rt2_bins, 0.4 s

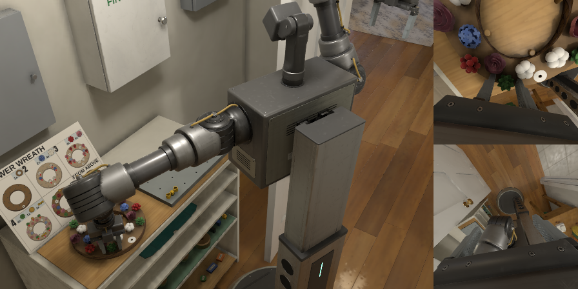R 30 -372 1486, 2 11 -99, -100 -7 -3, 110. L 234 588 888, 0 0 -100, -25 -97 0, 43. Base. Camera -736 764 2031, 67 -42 -62, -55 -83 -3

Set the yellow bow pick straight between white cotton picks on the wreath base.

0 128 128 128 128 128 128 0 129 126 144 128 128 128 155 128 128 128
